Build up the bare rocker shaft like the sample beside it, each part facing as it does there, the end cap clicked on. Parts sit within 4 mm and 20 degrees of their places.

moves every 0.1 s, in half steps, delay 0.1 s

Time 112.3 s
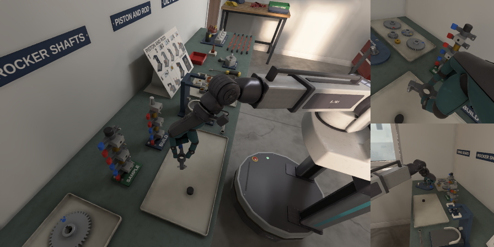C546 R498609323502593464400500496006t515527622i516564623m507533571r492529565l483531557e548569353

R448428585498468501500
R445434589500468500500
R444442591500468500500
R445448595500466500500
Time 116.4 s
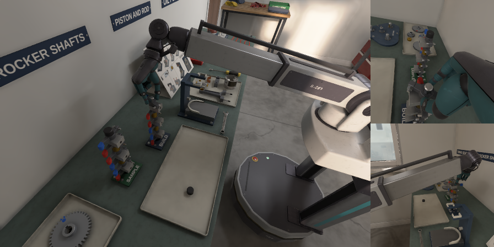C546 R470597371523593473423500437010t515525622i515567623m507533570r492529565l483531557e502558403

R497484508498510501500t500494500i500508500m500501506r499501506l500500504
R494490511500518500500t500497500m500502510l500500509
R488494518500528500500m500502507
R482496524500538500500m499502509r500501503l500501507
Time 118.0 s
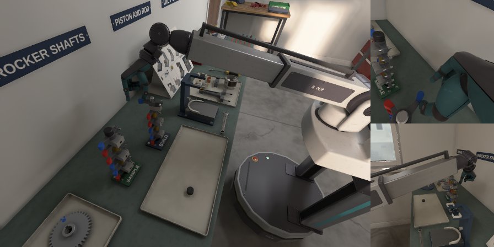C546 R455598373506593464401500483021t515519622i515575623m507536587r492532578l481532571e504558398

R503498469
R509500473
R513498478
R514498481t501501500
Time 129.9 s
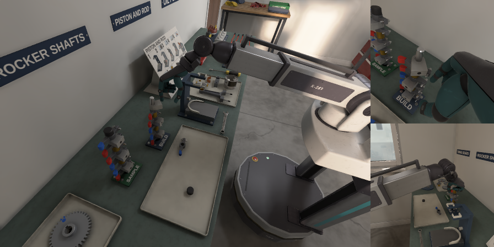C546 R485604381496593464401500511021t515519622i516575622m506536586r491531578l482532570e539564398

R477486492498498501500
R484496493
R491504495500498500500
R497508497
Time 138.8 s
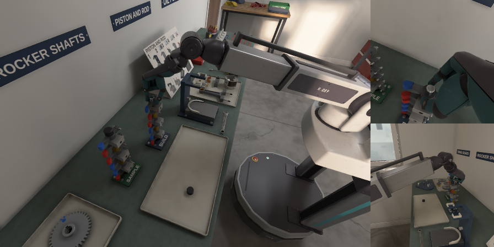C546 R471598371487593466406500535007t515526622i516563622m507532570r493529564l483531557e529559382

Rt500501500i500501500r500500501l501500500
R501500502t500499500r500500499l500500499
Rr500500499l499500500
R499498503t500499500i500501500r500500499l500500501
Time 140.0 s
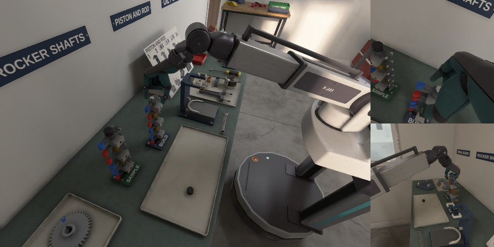C546 R476590362488594468406499535026t515516622i515578623m506535582r492530574l482532566e532552376

R558530425507498497500m500501503r500501502l500500504
R561546420509500496500r499501502l500501502
R561558420509500494500m500501503
R557568421507500495500
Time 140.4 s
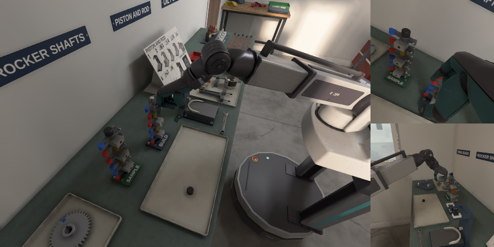C546 R489598346490596474406499535026t515516622i515578623m506536585r491531578l482532570e543557360

R554572425507500497500
R551576428507500497500
R547580430507500495500
R542584432507500495500
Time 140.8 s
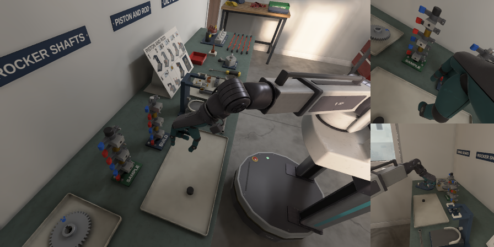C546 R501615329492598480406499535026t515516622i515578623m506536587r491531578l482532570e554570343

R539584435506502498500
R537584440506502498500
R531578449505500496500
R520564464503500497500
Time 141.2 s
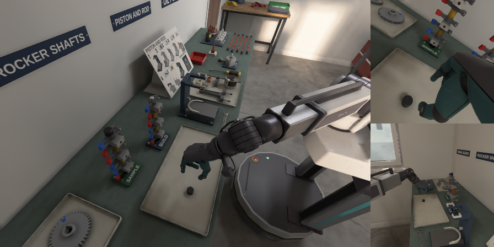C546 R509634314493599485407499536026t515516622i515578623m506536587r491531578l482532570e561585329

R511546478
R503524492
hold
hold
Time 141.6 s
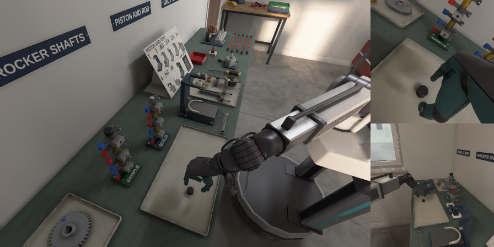C546 R512642310494599486407500536026t515516622i515578623m506536587r491531578l482532570e564594323

hold
R493512503t500503500
R487526505t500506500i500496500
R485532506t500509500i500493500
R489530504t500509500i500492500
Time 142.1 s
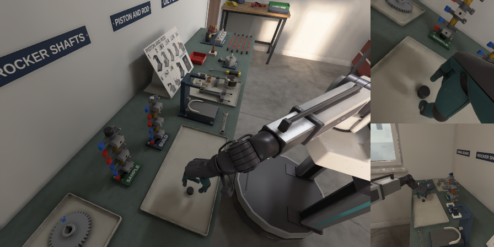C546 R510646310495599486407500536021t515520622i515576623m506536587r491531578l482532570e562596324

R493524505t500509500i500492500
R495518504t500509500i500492499
R497512503t500503500i500493499
Rt500500499i500498500
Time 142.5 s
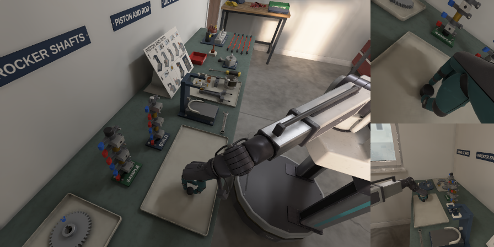C546 R509651311495599486407500536008t515529622i515567623m506536587r491531578l482532570e561601324

Rt501505498i501495499m500499499r500500498l501500499
R499502503t501510496i502490498m500498496r501499496l501499496
Rt501512496i502488498l502499496
Rm500498496r500499496l502499496
Rm500498496r500499496l502500496
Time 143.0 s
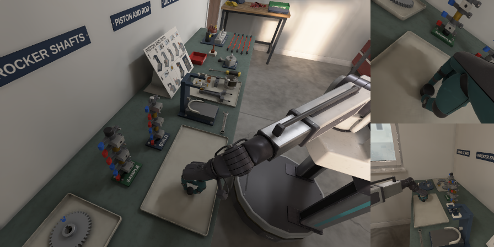C546 R509651311494599486407500536005t515530621i516566623m506535584r492531575l482532567e561601324

Rm500498496r500499496l501499496
R498498501m500499496r500499496l501499496
R497482503i501490498m500499496r500499496l501499496
R494462511m500499496r500499496
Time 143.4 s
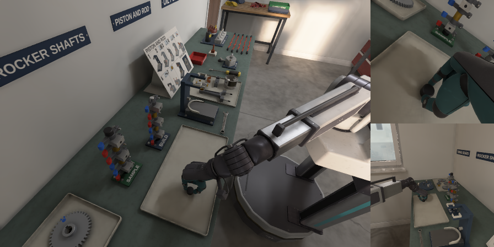C546 R508651311494599486407500536004t515529621i516565623m506533579r492529571l484530562e561601324

R484438526m500499496r500499496l500500498
R474420538m500499496r500499496
R468410549
R461404559m500500497r500500497l500501499
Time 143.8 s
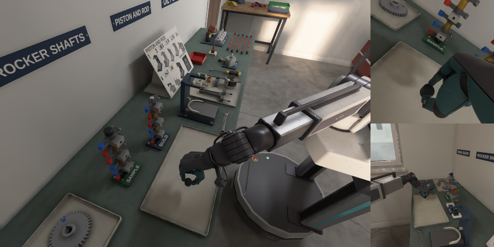C546 R505639315495599486407500536004t515529621i516565623m507531574r492528567l483530558e558591328

R458404562
R457408565
R455410570m500501498r500501498
R454414574502502499500
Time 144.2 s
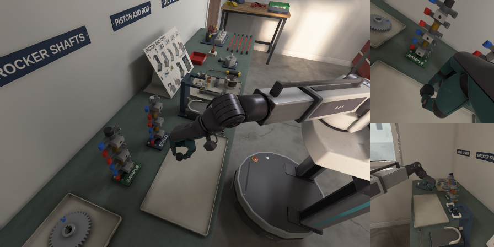C546 R497617329495599486407500536004t515529621i516565623m507532571r492528565l483531557e550573339

R453420577
R450422580501502502500
R449428583
R448434585
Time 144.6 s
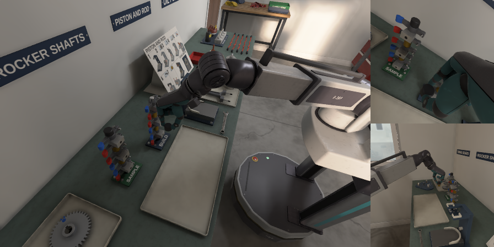C546 R488601343495599487407500537004t515529621i516565623m507532570r492529564l483531557e540557352

R449442587500502500500
R452452584
R463474569500502500500
R473496552
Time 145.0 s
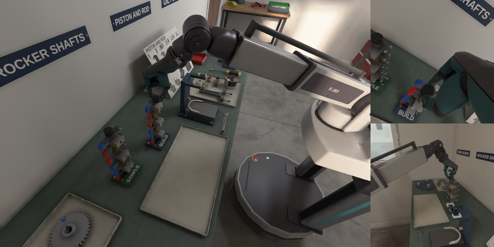C546 R475586364495599487407500538004t515529621i516565623m507532570r492529564l483531557e529545367

R484514530501502502500
R493524516
R498518507
hold
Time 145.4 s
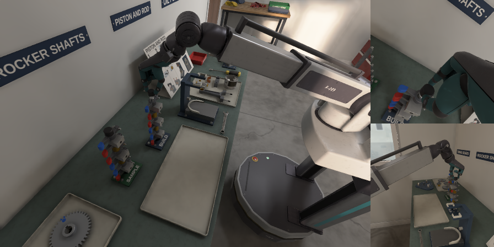C546 R471588371494599487408500539004t515529621i516565623m507532570r492529564l483531557e525547373

hold
hold
R498500501
R497502499
R497506499
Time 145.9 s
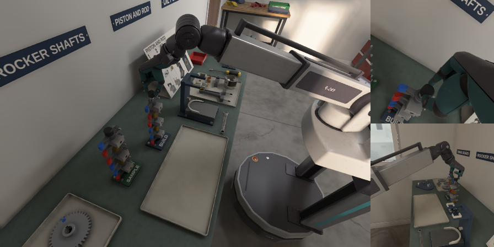C546 R471589371494599487408500539004t515529621i516565623m507532570r492529564l483531557e525548373

R498508501
R501510502
R501510504
R499510503
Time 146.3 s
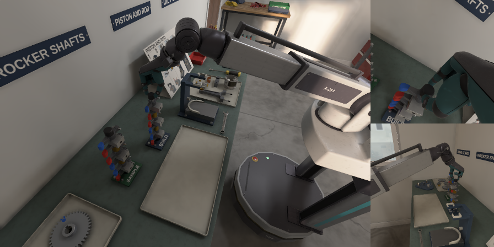C546 R471591371494599487408500539004t515529621i516565623m507532570r492529564l483531557e525550372

R499510503
R499508503t502511497r499500498
hold
hold
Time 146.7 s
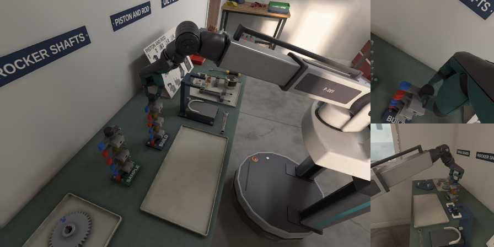C546 R471593371494599487408500539005t515529621i516565623m507532570r492529564l483531557e525551373

Rt501509498i501492499r500500499
R499502503t500504499i500497499
Rt500500499i500501500r501500500
Rt500500499r499500500
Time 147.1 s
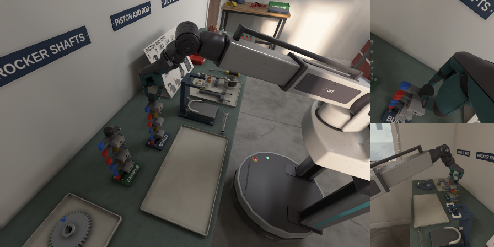C546 R471593371494599487408499539006t515528622i516565623m507532570r492529564l483531557e525551373

R499500503t500499500i500501500r499500500
R499496503i500501500
R497482503t500498500i500503500r500500499
R493472505t500494500i500507500m500500503r500500503l500500502
R482474509i500507500m500502506l500499506
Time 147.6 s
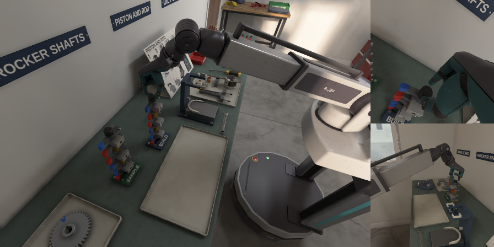C546 R471590371494599487408500539010t515525622i516568623m507533570r492529565l483531557e525550373

R473486513t500497500m500501507r500502509l500500506
R473500513i499502500m500502511l500501509
R483512511m500502509r500501505
R492514507m500502505r499501505l500502506
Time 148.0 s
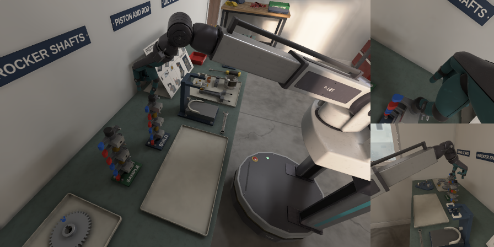C546 R466589373494599487408500539018t515521622i515574623m507534581r492530574l482531565e520547374

R497512503m500501503l500501502
R499512503m500501503l500501502
R499516503t500500501l500500502
R499520503
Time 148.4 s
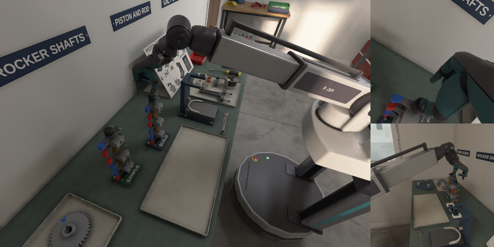C546 R465590373494599487408500539018t515522621i515574623m507536586r491531578l482532569e519549375

R497522503
Rt500498502
hold
Rt499497502
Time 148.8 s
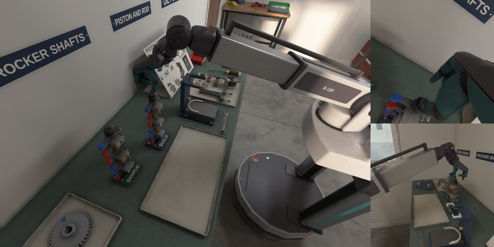C546 R465590374495599486408500539018t515522621i515574623m507536586r491531579l482532570e519549375

hold
R498518501
R498506501
R500492500t499497502
R512486497
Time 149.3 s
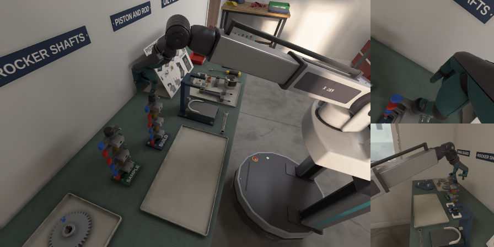C546 R465590373495599487408501539019t515521622i515574623m507536586r491531579l482532570e518549375

R524486495t500499500
R527500493t500501499
R525514492
R516524496t500501499
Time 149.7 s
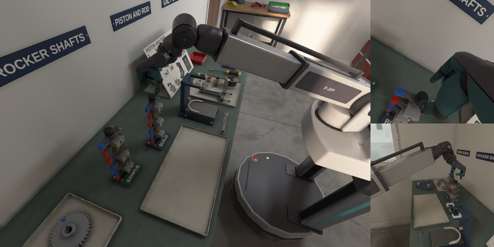C546 R470589372494599487408499539020t515520623i515574623m507536586r491531579l482532570e523548373

R506526500
R500516500
R498506501
hold
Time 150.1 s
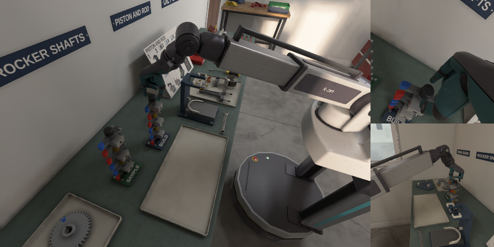C546 R471593371494599487408499539019t515521622i515574623m507536586r491531579l482532570e525552373

hold
Rt500502500i500492499
R501502502t501505500i501489499
Rt501508500i501492499
Rt500510500i500498500
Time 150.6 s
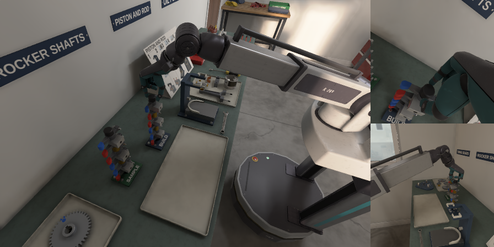C546 R471594371494599487408499539012t515524622i515566623m507536586r491531579l482532570e525552373

Rt500501499i500501500r500500499
Rt501503498i501495499m500499498r500499497l501500498
Rt501507497i502489498m500498496r501499496l501499496
Rt501509497i502491498m500498496r501499496l502499496
R499498503t500510497i501490498m500498496r500499496l502499496
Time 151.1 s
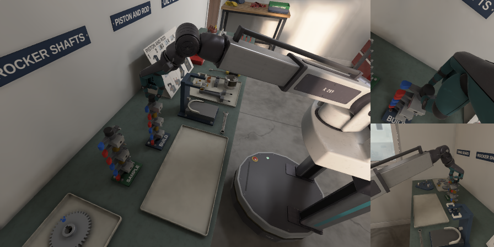C546 R471594371494599487408499539007t516527621i516564622m507535584r491530577l482532568e525552373

R499496503m500498496r500499496l501500496
R501494502m500499496r500499496l501499496
R501494504t501510497m500499496r500499496l501499496
Rt501511497m500499496r500499496l501500497
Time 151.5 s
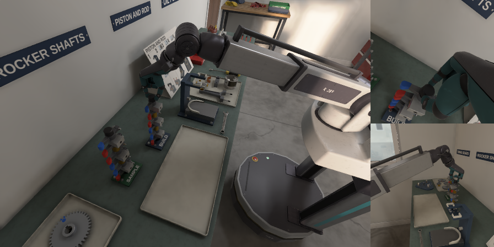C546 R471594371494599487408500539006t515528621i515564622m507533580r492529573l484531563e525552373

Rm500499496r500499496l500500498
Rm500499496r500499496l500500498
hold
Ri502489498m500500497r500500497l500501499
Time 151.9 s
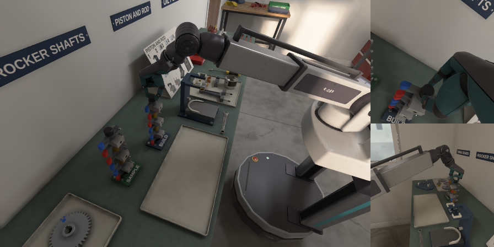C546 R471593371494599487408500539005t515528621i515564622m507532575r492528569l484530559e525552373

hold
Rt501508498i501492498
Rt500503499i500498499m500500501r500499500l500499500
R501498502t499500500i500501500r500500501
Ri500501500
Rt500499500i500501500
R501498502i499501500
R501496502t500497500i499503500
R503486501t500494500i500509500m500501503r500500503l500501504
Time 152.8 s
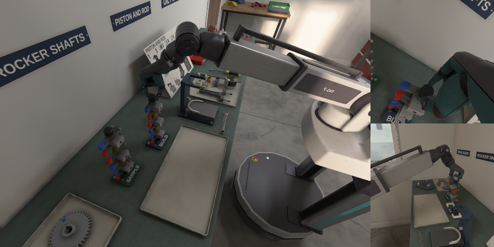C546 R471593371494599487408499539008t515526622i516566623m507532573r492528567l483530557e525552373

R508476503t500490500i500512500m500502506r500500504l500500505
R521470505t500489500i500513500m500501505r499503506l499501509
R538468504t500489500i500511499m500500507r499502506
R567464506t500494500m499501506r499502505
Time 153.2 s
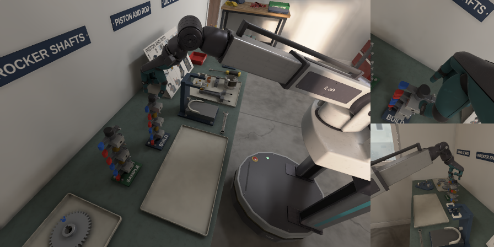C546 R474588371494599487408499539024t515517622i515578623m507534578r492529572l483530563e528548373

R592456509t500497500m499503507r500501503l500501502
R607454509r500501502l500501502
R613454509l500501504
R611458510
